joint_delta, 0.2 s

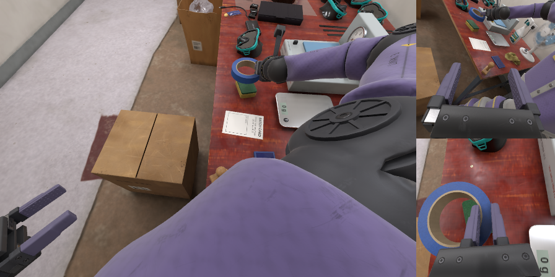R joints 41 87 -74 89 6 -34 -73, 358 -514 877, 62 -53 -58, -65 -76 0, 15. L joints -16 58 8 127 132 -55 127, 259 109 1002, 16 -98 -15, -89 -20 40, 68. Torso joints 362. Camera 92 -43 1266, 37 -31 -88, -64 -77 0

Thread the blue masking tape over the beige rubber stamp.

R480530491563436495554485 L499500502501500500500500
